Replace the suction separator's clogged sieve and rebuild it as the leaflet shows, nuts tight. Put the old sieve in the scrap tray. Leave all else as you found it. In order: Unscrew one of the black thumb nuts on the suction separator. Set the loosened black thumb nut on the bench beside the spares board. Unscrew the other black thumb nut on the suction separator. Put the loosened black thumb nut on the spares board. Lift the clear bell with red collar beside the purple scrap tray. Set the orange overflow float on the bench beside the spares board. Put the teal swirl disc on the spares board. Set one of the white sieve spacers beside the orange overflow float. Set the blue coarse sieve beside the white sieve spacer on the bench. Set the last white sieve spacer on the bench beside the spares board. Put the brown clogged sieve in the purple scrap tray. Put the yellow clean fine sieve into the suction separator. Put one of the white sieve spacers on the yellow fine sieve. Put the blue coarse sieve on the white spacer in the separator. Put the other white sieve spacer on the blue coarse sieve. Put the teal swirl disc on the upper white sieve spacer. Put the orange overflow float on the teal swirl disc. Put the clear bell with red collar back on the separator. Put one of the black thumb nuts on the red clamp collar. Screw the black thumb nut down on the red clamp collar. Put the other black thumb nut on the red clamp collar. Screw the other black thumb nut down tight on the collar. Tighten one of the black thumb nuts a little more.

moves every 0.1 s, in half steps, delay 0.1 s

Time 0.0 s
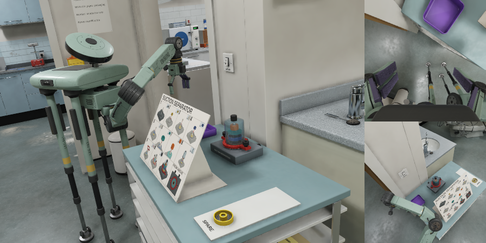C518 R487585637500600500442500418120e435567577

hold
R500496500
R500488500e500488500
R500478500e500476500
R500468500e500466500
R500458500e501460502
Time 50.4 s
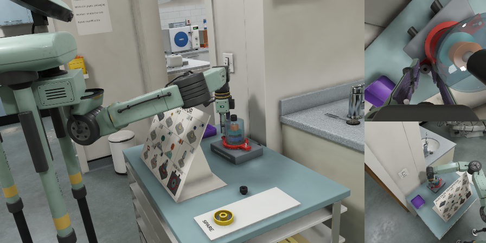C518 R534614551500600500470500405033e502547466

R500500500500610500500
R500500500500618500500
R500500500500620500500
R500500500500604500492
R500500500500522500500
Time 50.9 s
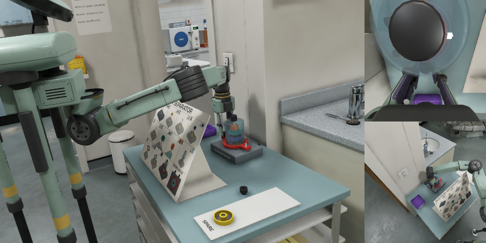C518 R534615551500600500405500470028e501543467

R500500500500430500500
R502500500500388500500
R502500500502382500500e505518495
R502500500502382500496
R502500500500396500510
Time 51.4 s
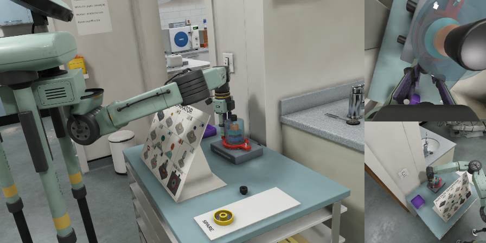C518 R534615551500600500447500415024e502545467

R500500500500480500505
R500500500500568500500
R500500500500610500500
R500500500500618500500
R502500500500618500500
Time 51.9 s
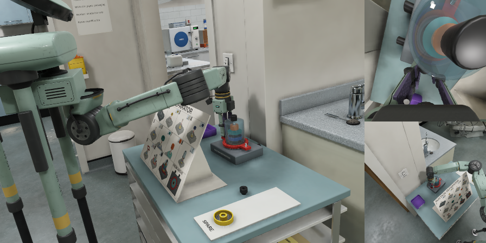C518 R534615551499600500419500441026e502544467

R500498500500604500494
R500498500500518500500
R500498502500432498500
R502498500500390498500
R502500500500380500500
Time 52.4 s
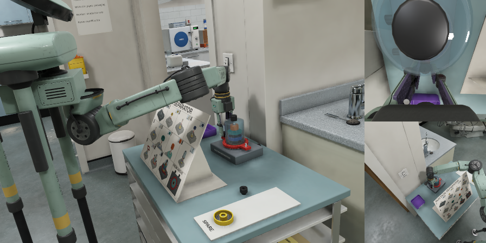C518 R534615551500600500415500447024e501543467

R502500500500380500500
R502500500500396500510
R502500500500480500505
R502500500500566500500e495482503
R500500500500608500500
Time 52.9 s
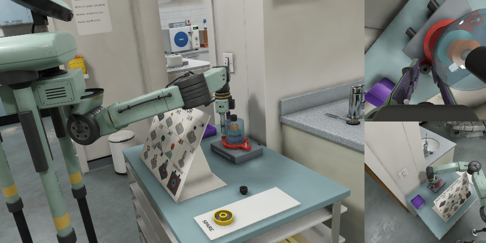C518 R534615551500600500461500408029e503548466

R500498500500618500500
R500500500500620500500
R500500500500606500491
R498500500500520500500
R500498500500430500500
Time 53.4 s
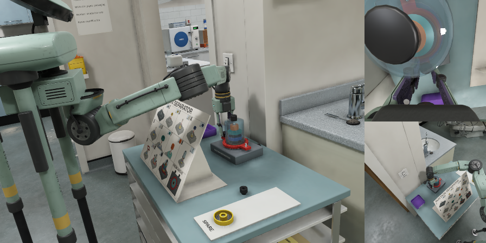C518 R534615551500600500402500480024e501542468

R502498500500388500500
R500498500502382500500
R500498500502378500500
R500498500500390500500
R500498500500430500500
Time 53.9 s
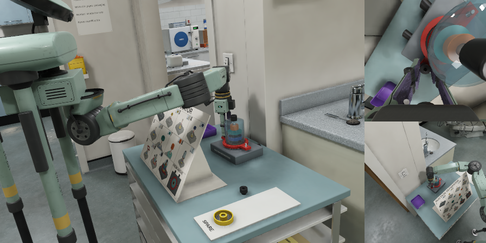C518 R534614551500600500466500406024e502547466

hold
R500498500500496500500
hold
R500498500500508500510
R500498500500550500505
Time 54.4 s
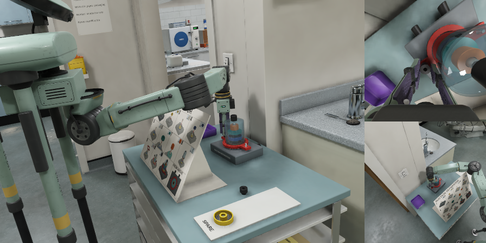C518 R534614551500600500486500401024e503549466

R500500500500594500500
R500502500500616500500e493474503
R500500500500620500500
R500498500500616500500
R500500500500604500491
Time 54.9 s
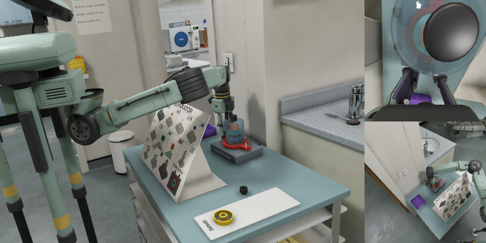C518 R534614551500600500408500460029e501543467

R500500500500522500500
R500500500500430498500
R502500500502388500500
R502500500502380500500
R502500500500378500500
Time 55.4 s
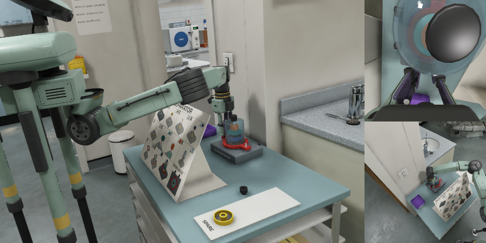C518 R534614551499600500429500429024e502544467

R502500500500396500510
R502500500500478500505
R502500500500568500500
R500500502500610500500e493474503
R500500502500618500500
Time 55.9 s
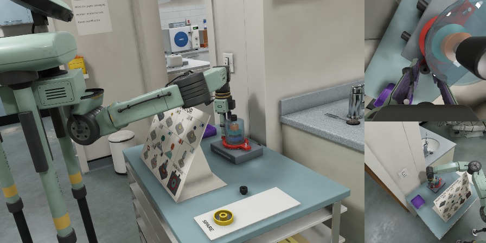C518 R534614551500600500443500418029e502547467

R498500500500618500500
R500500498500602500491
R500498500500518500500
R500498500500430500500
R502498500500388500500
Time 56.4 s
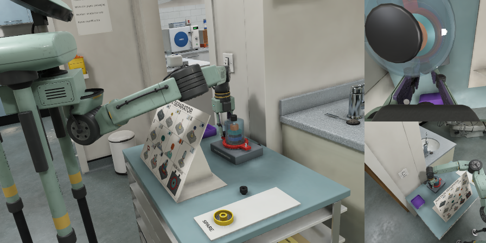C518 R534614551499600500406499466024e501542467

R502498500502380500500
R502498500502382498500
R502498500500398498510
R502498500500480500505
R502500500500568500500
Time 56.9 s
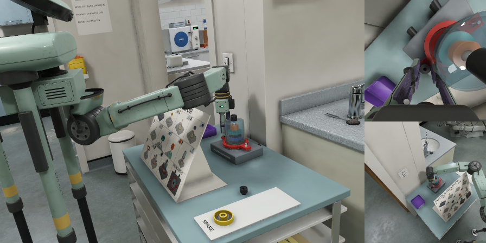C518 R534614551500600500475500403027e503548466

R500502500500610500500
R500500500500620500500e493472505
R500498500500618500500
R500498500500604498491
R498500500500522500500
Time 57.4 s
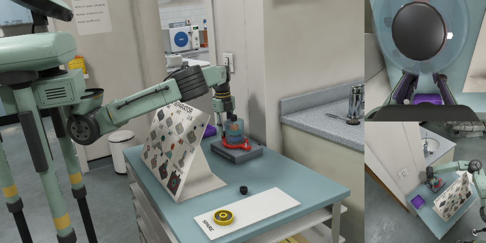C518 R534614551500600500403500477025e501541468

R500500500500432500500
R502500500502388500500
R500500500502380500500
R500500500500380500500
R500500500500396500510
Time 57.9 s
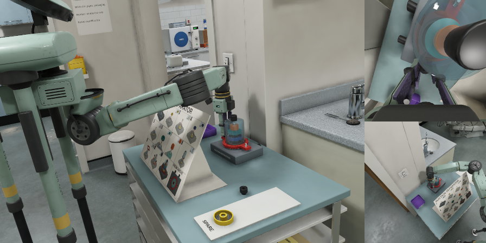C518 R534614551500600500447500415024e502546466

R500500500500482500505
R500500500500570500500
R500500500500610500500
R500500500500618500500
R500500500500620500500e492470507
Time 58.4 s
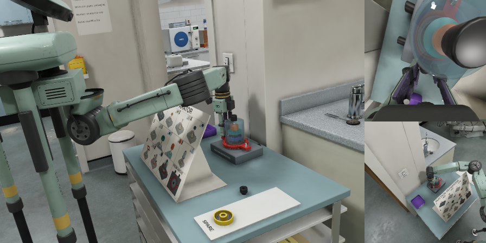C518 R534614551500600500427500432029e502546466

R500500500500604500491
R500500500500520500500
R500500500500430500500
R502500500500388500500
R502500500502380500500
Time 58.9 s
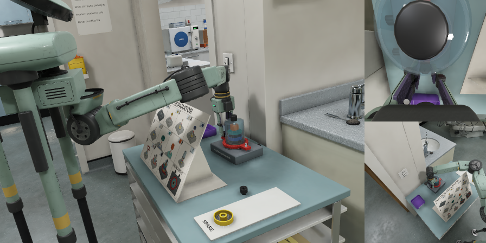C518 R534614551500600500416500446024e501543467

R502500500502380500500
R502500500500390500500
R502500500500432500500
R500500500500474500500
hold
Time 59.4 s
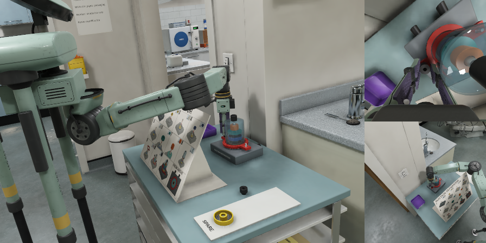C518 R534614551500600500486500401024e503549466

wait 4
R500502502
hold
hold
R500502500500550500510
R500502500500600500505
R500500500500616500500
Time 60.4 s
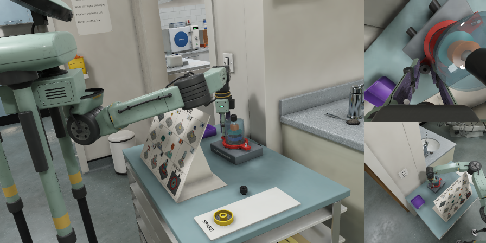C518 R534614551500600500462500407028e503548466

R500498502500618500500
R500500500500618500500
R500500500500602500492e493474505
R500500498500520500500
R500498502500430500500
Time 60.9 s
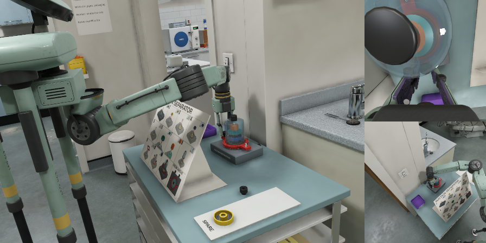C518 R534615551500600500402499479025e501542467

R502498500500388500500
R502498500502384500500
R502498500502380500496
R502498500500398498510
R500498500500480498505
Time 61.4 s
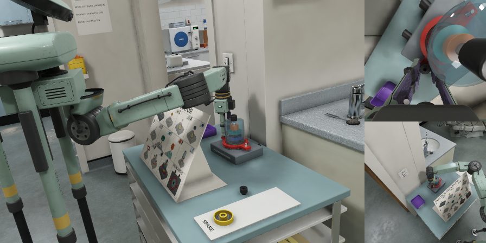C518 R534614551500600500474500404025e503548466

R500500500500570500500
R500502500500610500500
R500500502502616500500
R500500500500618500500e493474505
R500500500500602500491
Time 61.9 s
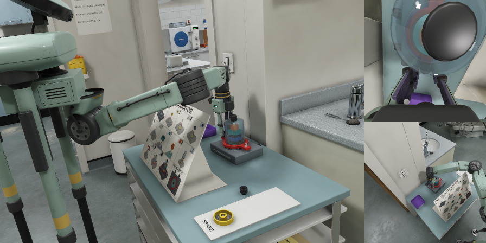C518 R534614551500600500408500461029e502543467

R500498500500520500500
R500500500500430500500
R500500500500390500500
R500498500500382500500
R500500500502382500500
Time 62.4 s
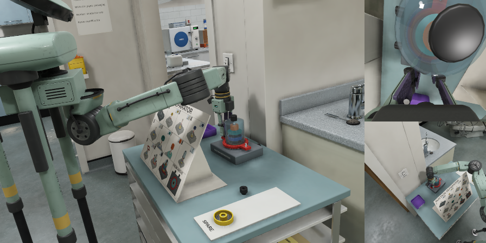C518 R534614551500600500430500429024e502545467

R500500500500398500510
R500500500500480500505
R500500500500570500500
R500500500500610500500
R500500500502620500500e493472503
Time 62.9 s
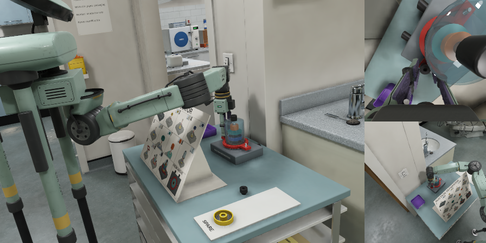C518 R534614551500600500444500417029e503547466

R500500500502622500500
R498498500500602500491
R500500500500520500500
R500500500500428500500
R502500500500388500500
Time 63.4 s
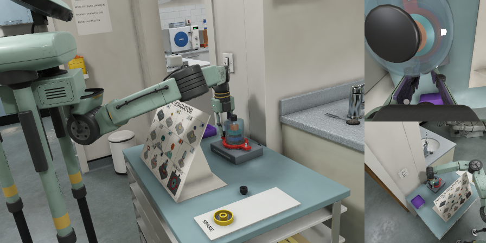C518 R534614551500600500410500456024e502543467

R502500500500382500500
R502500500500382500500
R502500500500396500510
R500500500500478500505
R500500500500568500500
